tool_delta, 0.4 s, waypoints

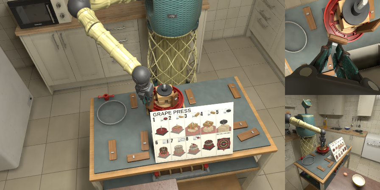R -50 1027 842, 7 99 15, 91 0 -42, 15. Base. Camera 2110, -6 76 65, 100 8 0

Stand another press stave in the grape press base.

R516530506498523507492 B500500500
